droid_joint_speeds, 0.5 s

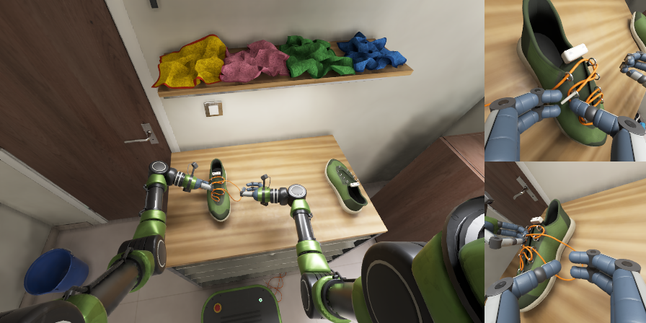R joints 9 -1 82 84 -85 31, 554 -90 980, 64 58 -50, 42 -81 -41, 10, tips 0 -14 130, 12 13 131, -12 13 131. L joints 4 23 59 67 -106 44, 589 70 970, 16 -61 -78, -61 -68 40, 10, tips 0 14 129, 12 -13 130, -12 -13 130. Torso joints 790. Base. Camera 107 -11 1787, 59 -9 -80, -15 -99 0

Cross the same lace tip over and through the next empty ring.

[0.00, 0.00, 0.00, 0.00, 0.00, 0.00, 0.92, 0.000, 0.000, 0.000, 0.000, 0.000, 0.000, 0.000, 0.000, 0.000, 0.00, -0.01, 0.01, 0.00, 0.00, 0.00, 1.00, 0.000, -0.013, 0.000, 0.000, 0.014, 0.000, 0.000, 0.012, 0.001, 0.000, 0.000, 0.000, 0.000]
